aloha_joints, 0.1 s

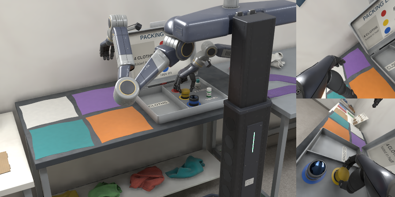R joints 39 45 -99 118 41 -65 8, 310 42 73, 1 2 -100, 34 94 2, 39, tips 15 20 124, 24 74 125, 6 74 125, -10 43 56, -22 42 50. L joints 103 71 -50 121 85 -97 9, 329 401 293, 0 0 -100, -100 0 0, 96, tips 15 12 123, 21 -106 124, 4 -106 125, -13 -107 122, -28 -104 102. Torso joints 635. Base. Camera -1224 949 924, 81 -37 -45, -43 -90 -3
[1.793, 1.235, -0.875, 2.108, 1.481, -1.691, 0.150, 1.00, 0.015, 0.012, 0.123, 0.021, -0.106, 0.124, 0.004, -0.106, 0.125, -0.013, -0.107, 0.122, -0.028, -0.104, 0.102, 0.683, 0.784, -1.736, 2.058, 0.714, -1.138, 0.133, 0.41, 0.015, 0.020, 0.124, 0.024, 0.074, 0.125, 0.006, 0.074, 0.125, -0.010, 0.043, 0.056, -0.022, 0.042, 0.050, 0.635, 0.000, 0.000, 0.000]

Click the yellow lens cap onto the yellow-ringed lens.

[1.793, 1.234, -0.876, 2.108, 1.481, -1.690, 0.150, 1.00, 0.015, 0.012, 0.123, 0.021, -0.106, 0.124, 0.004, -0.106, 0.125, -0.013, -0.107, 0.122, -0.028, -0.104, 0.102, 0.687, 0.781, -1.743, 2.055, 0.710, -1.132, 0.130, 0.25, 0.017, 0.042, 0.119, 0.023, 0.063, 0.123, 0.006, 0.062, 0.122, -0.010, 0.043, 0.056, -0.021, 0.042, 0.051, 0.635, 0.000, 0.000, 0.000]
